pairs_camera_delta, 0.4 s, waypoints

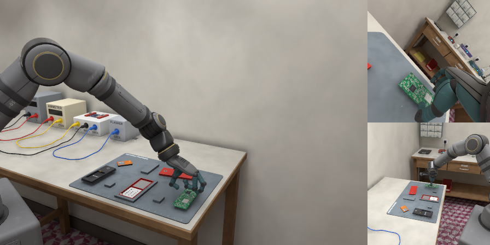R 10 201 802, -2 96 29, 92 13 -38, 33, tips 13 8 92, 13 71 93, 5 37 63. Base. Camera 447, 2 -96 -28

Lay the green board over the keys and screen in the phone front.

position x=-1 y=+20 z=+6 rotation rx=+0.0 ry=+0.0 rz=+0.0 thumb thumb_x=+0 thumb_y=+1 thumb_z=+0 index index_x=+0 index_y=+0 index_z=+0 middle middle_x=+0 middle_y=+0 middle_z=+0 | base forward=+0 left=+0 turn_left=+0.0
